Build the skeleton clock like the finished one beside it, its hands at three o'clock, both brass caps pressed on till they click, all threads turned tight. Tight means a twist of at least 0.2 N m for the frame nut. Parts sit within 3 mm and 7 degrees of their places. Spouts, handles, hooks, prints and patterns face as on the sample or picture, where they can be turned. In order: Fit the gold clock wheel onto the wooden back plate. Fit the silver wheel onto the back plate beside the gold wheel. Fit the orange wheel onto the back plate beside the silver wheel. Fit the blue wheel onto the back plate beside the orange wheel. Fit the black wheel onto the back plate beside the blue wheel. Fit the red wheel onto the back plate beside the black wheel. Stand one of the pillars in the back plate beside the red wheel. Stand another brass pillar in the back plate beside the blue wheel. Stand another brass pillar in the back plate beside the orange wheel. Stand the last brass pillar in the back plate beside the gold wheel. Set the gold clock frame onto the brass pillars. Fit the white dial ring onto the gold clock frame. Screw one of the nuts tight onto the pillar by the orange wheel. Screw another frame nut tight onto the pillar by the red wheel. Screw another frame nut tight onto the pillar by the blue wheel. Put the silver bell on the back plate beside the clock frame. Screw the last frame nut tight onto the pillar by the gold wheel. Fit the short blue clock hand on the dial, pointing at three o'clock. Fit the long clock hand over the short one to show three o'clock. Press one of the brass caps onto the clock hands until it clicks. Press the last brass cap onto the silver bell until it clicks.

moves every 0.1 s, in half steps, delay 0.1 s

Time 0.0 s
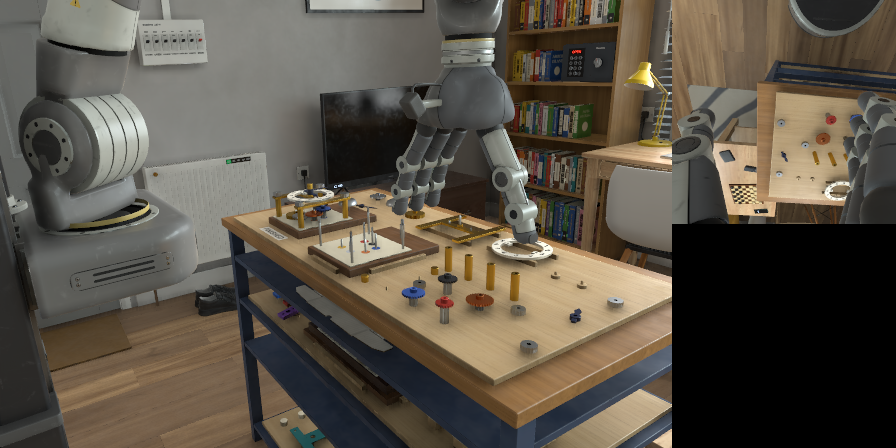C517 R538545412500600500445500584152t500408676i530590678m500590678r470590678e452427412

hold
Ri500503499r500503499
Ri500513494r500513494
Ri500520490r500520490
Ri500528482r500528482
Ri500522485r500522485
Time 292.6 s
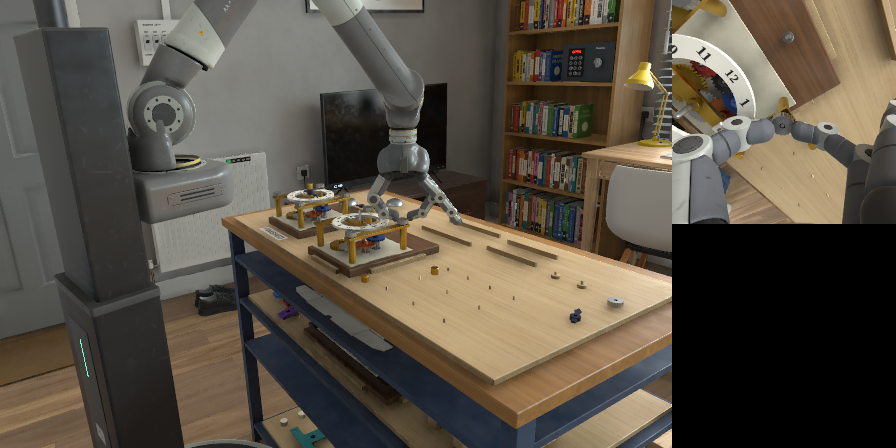C517 R535586538499600500595501470016t500478658i530615665m500517660r470615665e471442534

R500502500499614498500i500503498m500489495r500496503
R500502500498614501500
R500502500498614501500t500509496i500503497m500487494r500497502
R500502500500614500500
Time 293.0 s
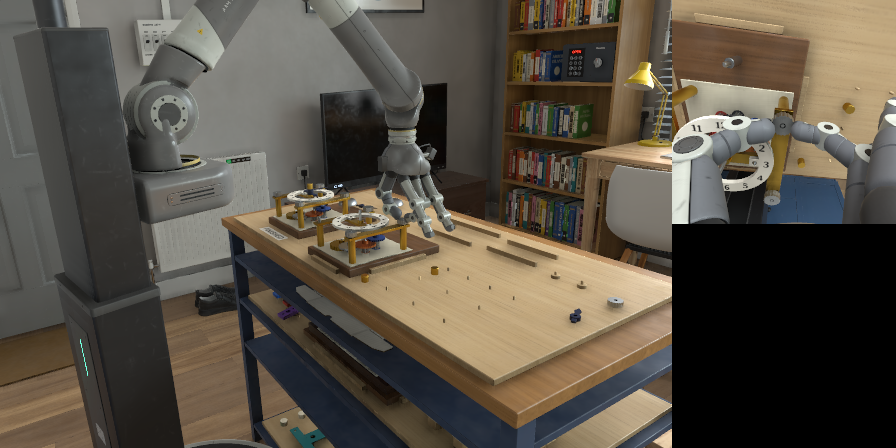C517 R534586538499600500538501407016t500478658i530615665m500518660r470612667e468444544

R500502500500612500500t500510495i500500499m500486493r500497501
R500502500498604501500
R500502500498566501500t500510494i500504497m500484492r500498501
Rt500511494i500504497m500483491r500498502
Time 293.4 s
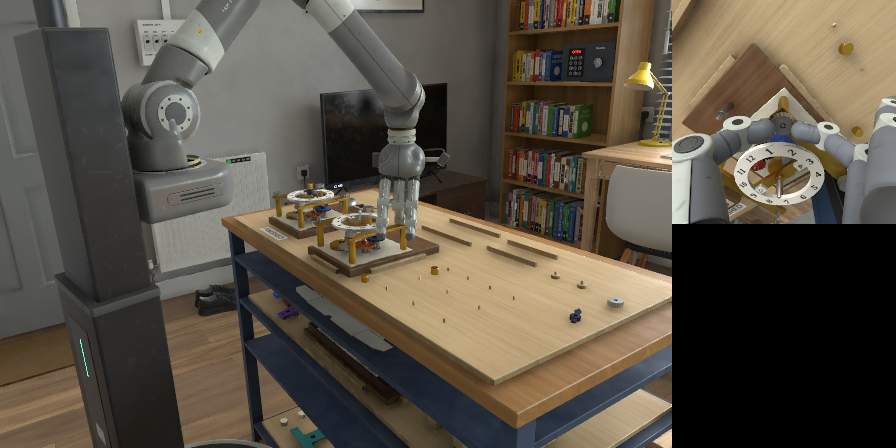C517 R534586538500600501466500406016t500478658i530610669m500518660r470608669e466446551

hold
Rt500512493i500503498m500482490r500497502
Rt500509495i500502498m500486493r500498501
R500502500500488500500t500503499i500501499m500495498r500500499
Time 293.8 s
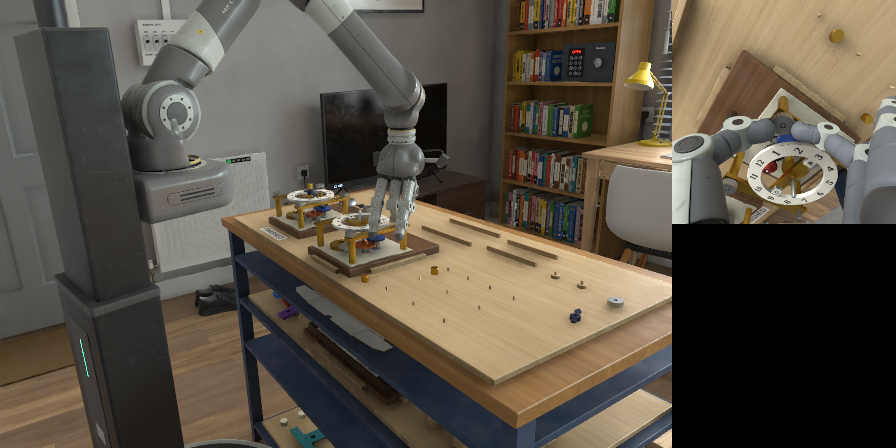C517 R534586538500600500457500410016t500479658i530611668m500518660r470607670e466447553

R502502499500470500500t500499500i500499501m500501500r500502499
R502502499500434500500t500497500m500502500
R502502499500402500500t500496500m500504500
R502500499500386500500t500496500m500504500
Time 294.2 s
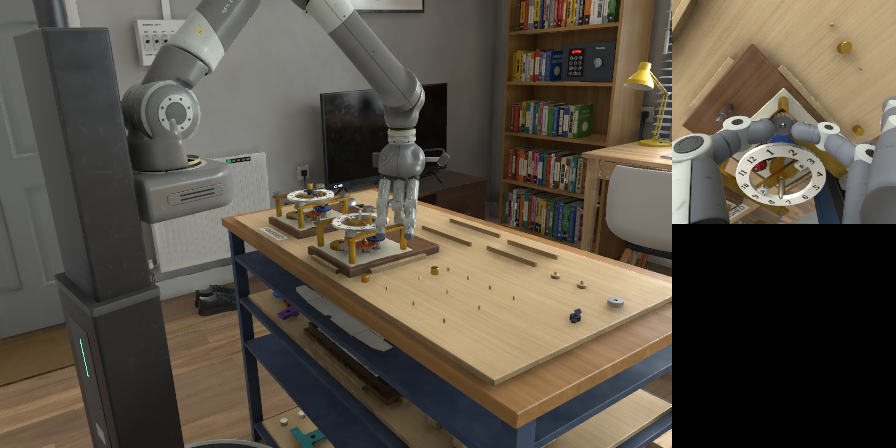C517 R534586538500600500492500400019t500477658i530611668m500519660r470608670e468445547

R500500500500384500500t500497500
R501500502500384500500t500499500i500503498r500504497
R500500500500384500500i500508494r500510493
R503498501501384502500t500501500i500509493r500513490
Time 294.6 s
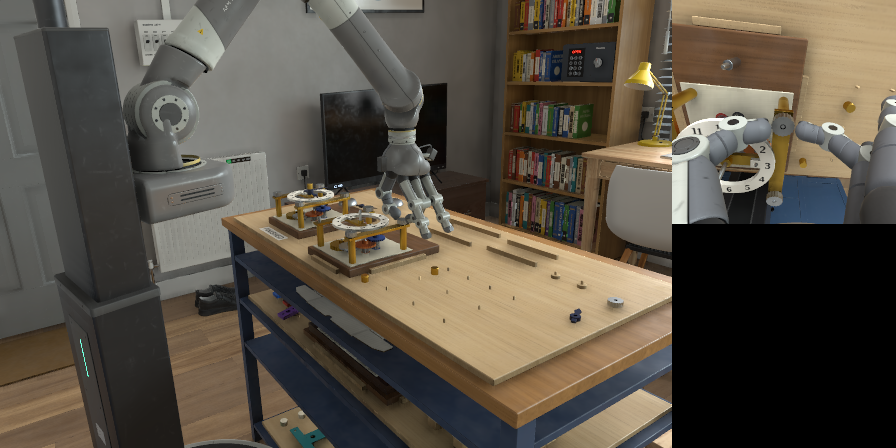C517 R535586538500600500572500431025t500474658i530612668m500522660r470609669e470442537

R501500502501386502500r500512491
R501500502500386500500i500506495r500508493
R498500501500384500500i500505495r500505496
R498500501500384500500i500505496
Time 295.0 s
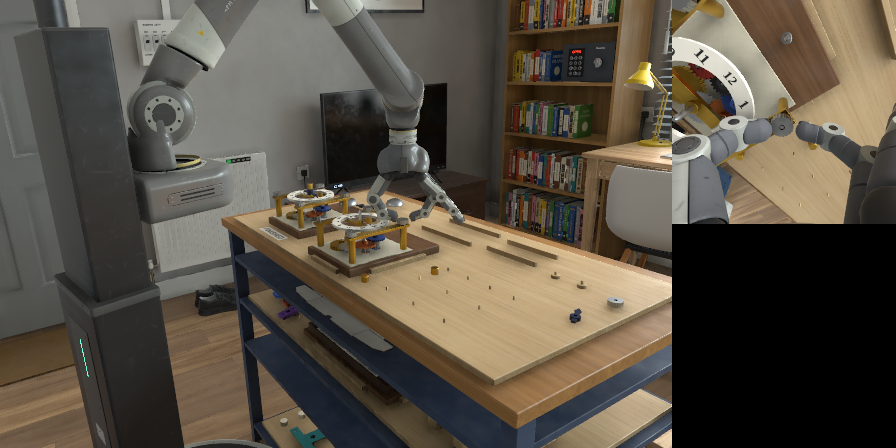C517 R535586538500600500600500501024t500475658i530620661m500523660r470622659e472442531

R498500501501386502500
R498500501501386502500i500505496
R498500501500386500500
R498500501500386500500i500502498
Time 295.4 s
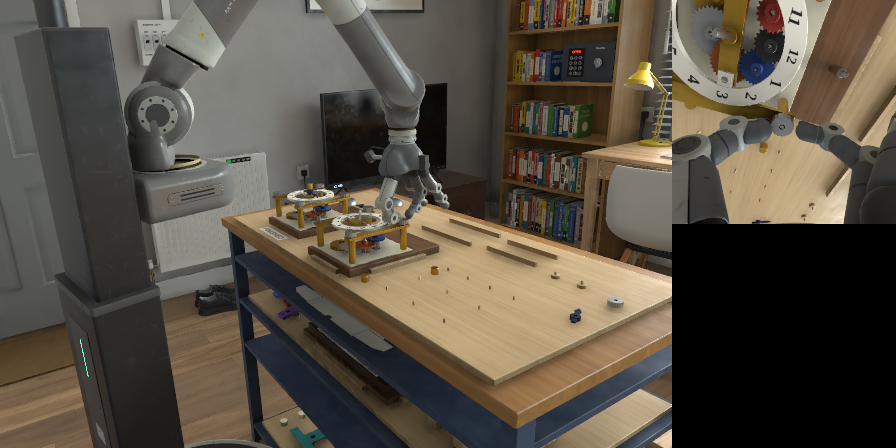C517 R535586539500600500562500579024t500475658i530622659m500523660r470624657e474441522

R497500499501394502500
R499500498501434502500
R502500499500478500500
hold
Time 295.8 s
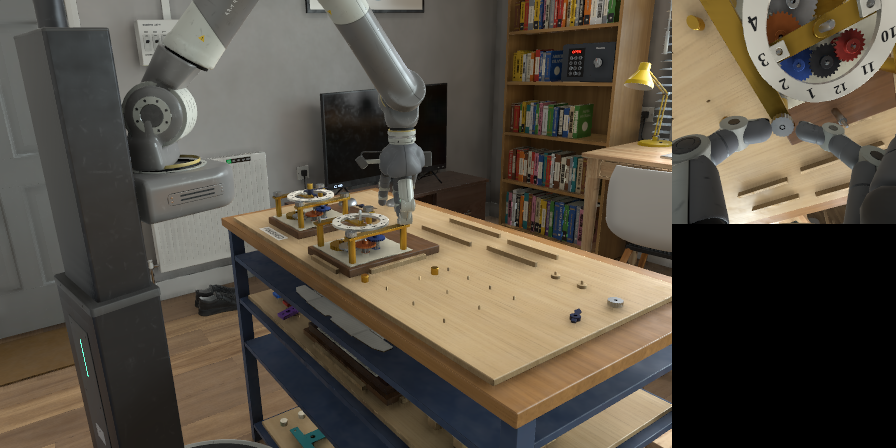C517 R534586539499600500494500600024t500475658i530624657m500523660r470624657e475442515

hold
R500500500502504499500t500504500m500496500
R500500500502506499500t500505500m500495500
R500498500500518500500t500501500m500495500
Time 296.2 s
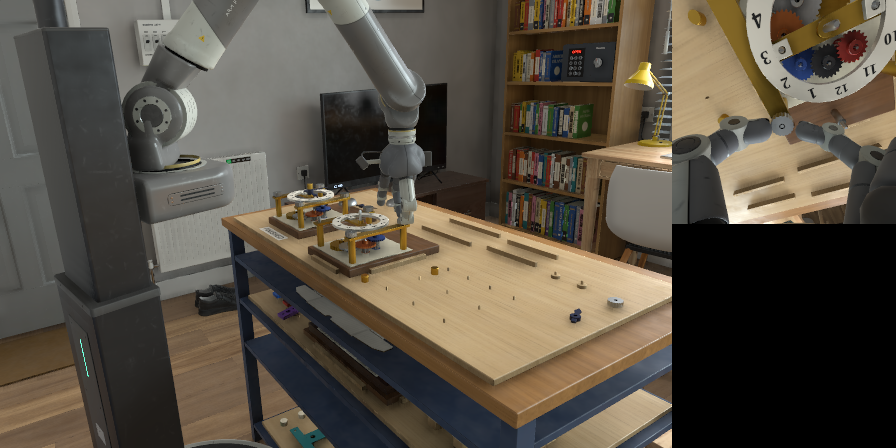C517 R534586539500600500494500600023t500476658i530624657m500522660r470624657e475442515

R498500501500536500500t500499499m500495500
R499500503500568500500t500503498i500499501m500495498r500499501
R500500500500594500500i500497503r500497503
R503500498500606500500t500505498i500495504m500496498r500495504
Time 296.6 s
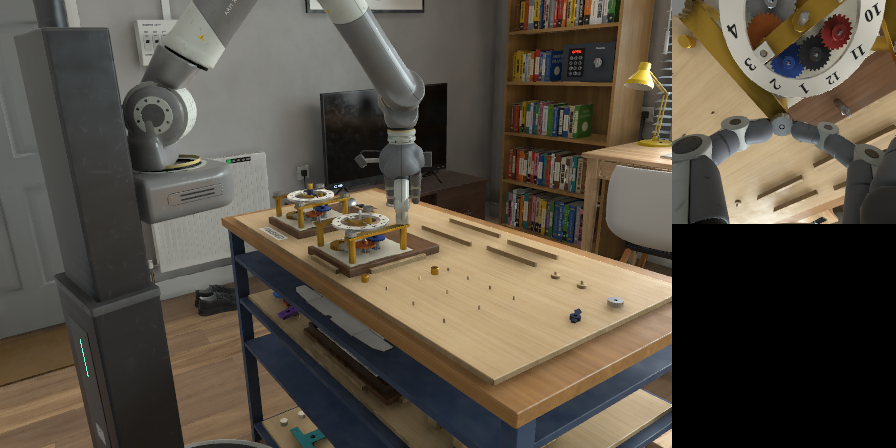C517 R534586539500600500524500597017t500476658i530624657m500517660r470624657e474441518

R502502499500608500500t500505498i500496503m500495498
R502502499500610500500t500505498m500494497
R501502497500610500500t500506498i500495504m500493497r500495503
R501502497500608500500i500495504m500492496r500495504
